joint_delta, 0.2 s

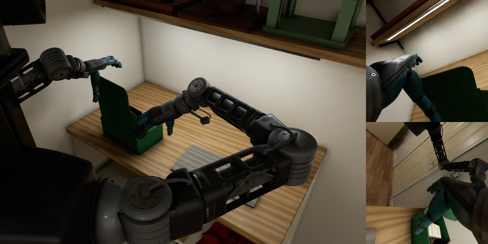R joints 92 66 -95 103 142 -62 -98, 482 -188 161, 22 36 -91, -42 87 25, 96, tips 15 -12 123, 21 104 125, 4 107 125, -12 106 121. L joints 72 26 -59 101 43 -68 47, 622 -17 264, 27 -26 -93, -88 33 -35, 96, tips 15 36 106, 21 -129 107, 4 -130 108, -13 -131 104. Torso joints 426. Base. Camera -278 -326 778, 80 4 -60, 5 -100 0

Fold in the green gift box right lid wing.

R481485500480498504483500t499500500i500502500m500500500r499501500 L490506495520474526494500t500500501i500500500m500500500r500500500 B500500500
